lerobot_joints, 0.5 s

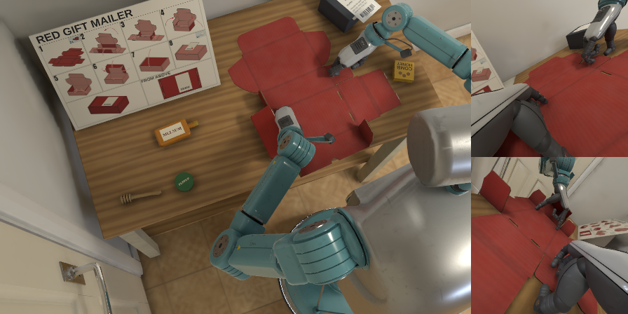R joints 48 26 -44 68 84 -72 -73, 507 -138 778, 0 9 -100, 0 100 9, 25, tips 16 19 106, 16 74 108, 6 44 74. L joints 22 30 -51 119 5 -72 64, 415 78 792, 1 -25 -97, -100 1 -1, 75, tips 15 16 121, 15 -104 124, 6 -44 74. Torso joints 298. Base. Camera 41 438 2139, 26 -13 -96, -42 -91 1
{"right_j1.pos": 47.5, "right_j2.pos": 26.0, "right_j3.pos": -43.8, "right_j4.pos": 67.8, "right_j5.pos": 83.6, "right_j6.pos": -71.9, "right_j7.pos": -73.2, "right_grip.pos": 26, "right_thumb_x.pos": 16.1, "right_thumb_y.pos": 19.2, "right_thumb_z.pos": 106.1, "right_index_x.pos": 16.3, "right_index_y.pos": 74.3, "right_index_z.pos": 107.7, "right_middle_x.pos": 6.1, "right_middle_y.pos": 43.6, "right_middle_z.pos": 74.4, "left_j1.pos": 22.2, "left_j2.pos": 30.0, "left_j3.pos": -51.3, "left_j4.pos": 119.4, "left_j5.pos": 5.1, "left_j6.pos": -71.9, "left_j7.pos": 64.2, "left_grip.pos": 78, "left_thumb_x.pos": 15.1, "left_thumb_y.pos": 16.1, "left_thumb_z.pos": 121.0, "left_index_x.pos": 15.5, "left_index_y.pos": -104.2, "left_index_z.pos": 124.1, "left_middle_x.pos": 6.2, "left_middle_y.pos": -43.5, "left_middle_z.pos": 74.1, "t1.pos": 298.2, "forward.pos": 0.0, "left.pos": 0.0, "turn_left.pos": 0.0}

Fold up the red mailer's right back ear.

{"right_j1.pos": 45.9, "right_j2.pos": 26.0, "right_j3.pos": -39.3, "right_j4.pos": 67.3, "right_j5.pos": 90.2, "right_j6.pos": -72.6, "right_j7.pos": -77.7, "right_grip.pos": 26, "right_thumb_x.pos": 17.1, "right_thumb_y.pos": 19.2, "right_thumb_z.pos": 106.1, "right_index_x.pos": 16.5, "right_index_y.pos": 74.7, "right_index_z.pos": 108.1, "right_middle_x.pos": 6.2, "right_middle_y.pos": 43.6, "right_middle_z.pos": 74.8, "left_j1.pos": 21.2, "left_j2.pos": 29.9, "left_j3.pos": -51.9, "left_j4.pos": 117.6, "left_j5.pos": 3.7, "left_j6.pos": -70.1, "left_j7.pos": 64.5, "left_grip.pos": 63, "left_thumb_x.pos": 12.9, "left_thumb_y.pos": 5.7, "left_thumb_z.pos": 123.2, "left_index_x.pos": 14.7, "left_index_y.pos": -89.8, "left_index_z.pos": 127.6, "left_middle_x.pos": 6.2, "left_middle_y.pos": -43.5, "left_middle_z.pos": 74.2, "t1.pos": 297.4, "forward.pos": 0.0, "left.pos": 0.1, "turn_left.pos": 0.0}
